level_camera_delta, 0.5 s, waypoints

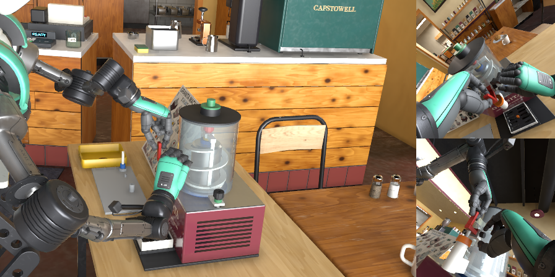R -37 537 1223, 26 14 96, 4 -99 13, 15, tips 15 26 124, 15 68 125, 6 44 74, -10 40 66, -21 39 59. L -84 499 1239, 14 99 2, -94 14 -33, 0, tips 15 -35 125, 16 -58 126, 6 -43 75, -10 -40 66, -22 -39 60. Base. Camera 790, 3 36 93, 100 -8 0

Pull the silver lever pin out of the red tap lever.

R500500500500500500492t500506500i500495500m500500500r500500500l500500500 L500500500500500500499t501486496i502515495m500500497r500500497l500500497
